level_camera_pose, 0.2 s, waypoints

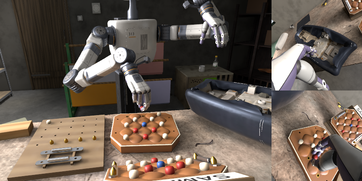R 20 352 721, 0 100 0, 53 0 -85, 11, tips 15 32 125, 24 57 125, 6 60 126, -10 41 60, -22 40 54. L 344 126 912, 0 100 0, -38 0 92, 96, tips 15 12 123, 21 -106 124, 4 -106 125, -13 -107 122, -28 -104 102. Base. Camera 436, -1 36 93, 100 2 0
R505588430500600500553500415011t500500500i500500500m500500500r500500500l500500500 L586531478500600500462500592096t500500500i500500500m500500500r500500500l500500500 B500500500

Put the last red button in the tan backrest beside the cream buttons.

R505588430500600500553500415000t501506499i499496499m500497498r500501500l501500501
